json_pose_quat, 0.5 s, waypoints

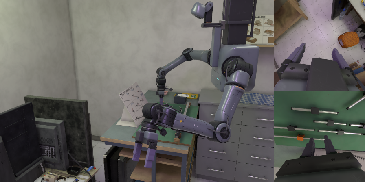R 414 -516 93, 0 0 -100, -2 100 0, 34. L 524 622 243, 21 42 -88, 53 -81 -26, 94. Base. Camera 473 1399 769, 8 -96 -28, -100 -8 -2
{"right": {"position": [0.414, -0.516, 0.093], "rotation": [0.002, 0.011, -1.000, -0.001], "gripper": 0.034}, "left": {"position": [0.524, 0.622, 0.243], "rotation": [0.184, -0.937, -0.250, -0.159], "gripper": 0.094}, "base": [0.000, 0.000, 0.000]}

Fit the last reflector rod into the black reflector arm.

{"right": {"position": [0.438, -0.604, 0.068], "rotation": [0.002, -0.121, -0.993, -0.001]}}
